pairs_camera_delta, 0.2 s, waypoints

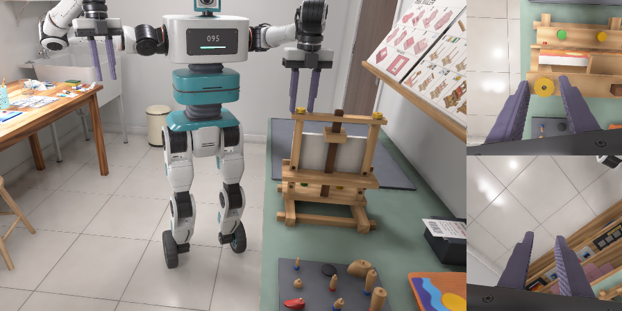R -394 -246 1012, 5 94 33, 83 -22 52, 30. L 200 -140 955, -3 90 44, 100 -1 8, 42. Base. Camera 1379, 3 -90 -44

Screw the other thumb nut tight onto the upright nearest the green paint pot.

L: position x=+0 y=-10 z=-5 | base forward=+0 left=+0 turn_left=+0.0
